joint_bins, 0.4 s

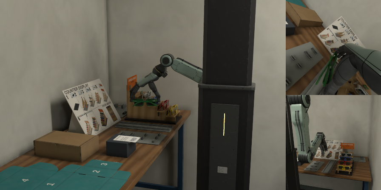R joints -90 -3 118 2 -77 -15, 60 465 188, 13 4 -99, -23 97 1, 115, tips 19 -19 143, 28 136 144, 5 127 147, -16 127 145. Torso joints 802. Base. Camera -1875 -138 656, 93 30 -21, 30 -95 -1

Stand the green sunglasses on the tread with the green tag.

126 136 128 89 117 183 255 128 128 128 128 128 128 128 128 128 128 128 128 128 128 128 128
